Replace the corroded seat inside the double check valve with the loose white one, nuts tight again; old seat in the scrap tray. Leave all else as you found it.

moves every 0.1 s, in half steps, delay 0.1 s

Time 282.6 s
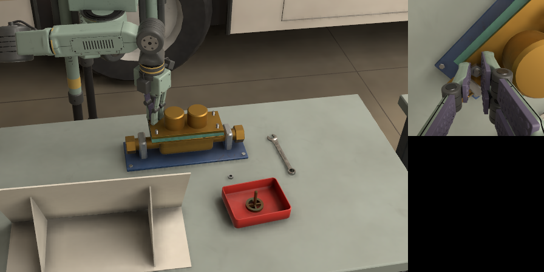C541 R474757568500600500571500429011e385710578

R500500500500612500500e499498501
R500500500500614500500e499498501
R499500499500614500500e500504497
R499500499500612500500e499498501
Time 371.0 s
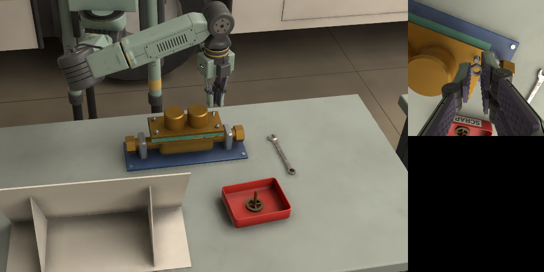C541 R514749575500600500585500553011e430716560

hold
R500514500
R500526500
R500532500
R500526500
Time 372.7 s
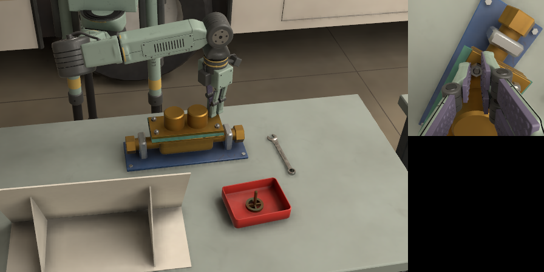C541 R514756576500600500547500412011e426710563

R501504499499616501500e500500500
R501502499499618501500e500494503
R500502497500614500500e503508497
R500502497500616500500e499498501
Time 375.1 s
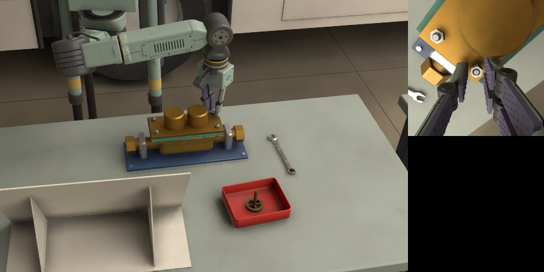C541 R514757575500600500408500540018e427712562

R500500500500388500500
R500500500500388500500
R500502497500386500500e507514496
R500502500500386500500e501498501
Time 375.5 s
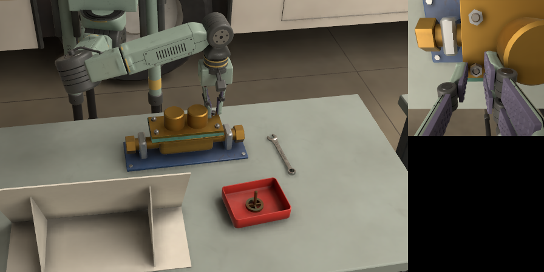C541 R514757575500600500408500462018e428719559

R500498500500388500500e500494503
R500498500500388500500
R500500500500388500500e503500500
R500502500500386500500e501502499
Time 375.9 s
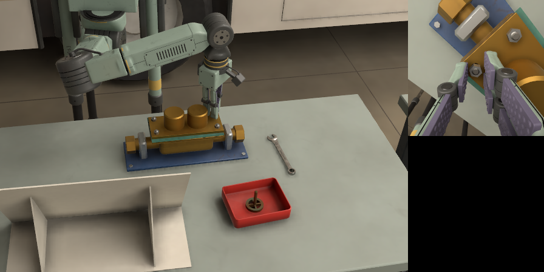C541 R515757576500600500463500407018e429719559

R500500500500386500500e497490503
R500502500500388500500e500500500
R500500497500386500500e497492503
R500500500500386500500
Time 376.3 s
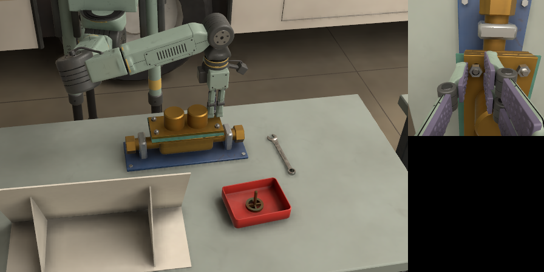C541 R514757576500600500541500409018e429718560

R500500500500386500500e500500500
R501502501500386500500e501504499
R500500500500388500500e497492503
R500500500500388500500e500500500
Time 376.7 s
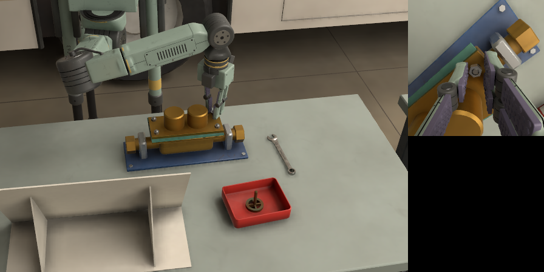C541 R515757576500600500594500467018e429718559

R500498500500388500500e496494501
R500500500500388500500e500500500
R500500500500388500500e501504499
R500500500500388500500e501504499
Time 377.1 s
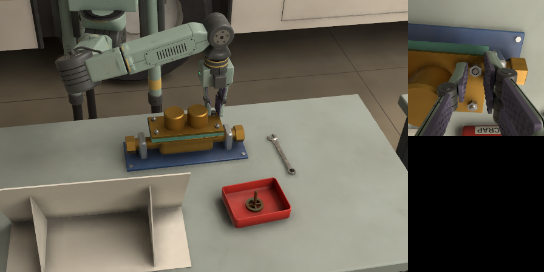C541 R515757576500600500589500545018e429718559

R500500500500388500500e500500500
R500500500500386500500e499498501
R500500500500408500489
R500500500500454500500
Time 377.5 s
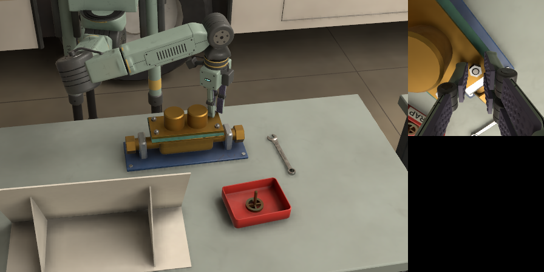C541 R514757576500600500534500594017e429719559

hold
hold
hold
hold
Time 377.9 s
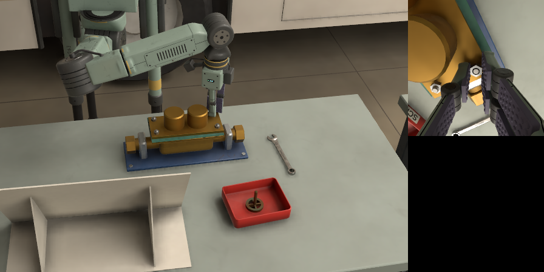C541 R515757576500600500529500596012e429719559

R500500500500544500500
R501500501500588500500
R501500501500612500500
R501500501500612500500e486450520
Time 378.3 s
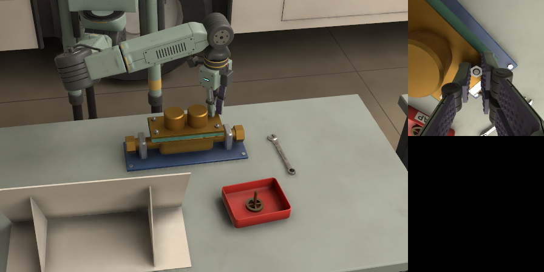C541 R514757576500600500571500570011e427714561

R501500501500612500500e490468513
R501500501500614500500e496484507
R503500500501612499500e499498501
R503500500499612499500e499498501
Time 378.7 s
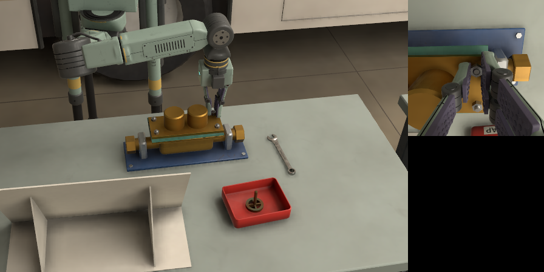C541 R514757576500600500600500497011e426710563

R503500500499612499500e501508496
R503500500500612500500e500500500
R503500500501612499500e500504497
R503500500499614499500e499502499
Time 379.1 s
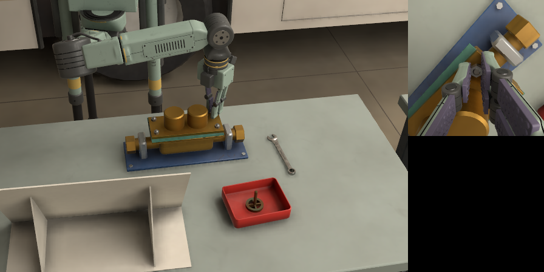C541 R514757576500600500568501426011e426710563

R503500500499614499500e500506497
R501500499499612499500e499498501
R501500499500614500500e500502500
R501500499500614500500e499496501
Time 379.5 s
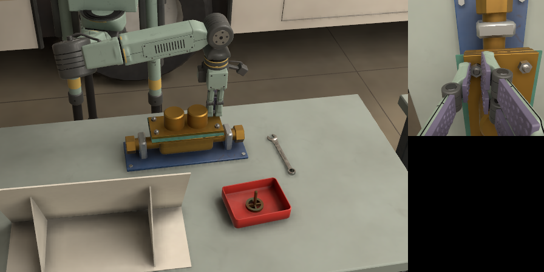C541 R514757576500600500494500400011e426710563

R501500499500614500500e500500500
R501500499499612499500e500506497
R501500499499614499500e503502500
R500500500500610500500e500500500
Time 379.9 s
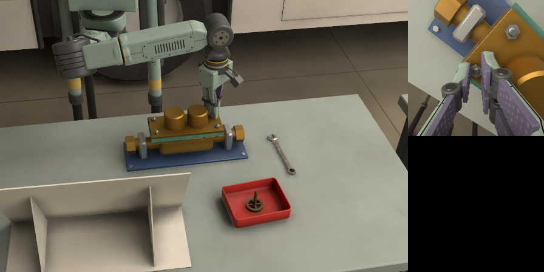C541 R515757576500600500423500437011e426710563

R500500500500612500500e500494503
R500500500500614500500e500500500
R500500500500612500500e501498501
R500500500500612500500e504508496
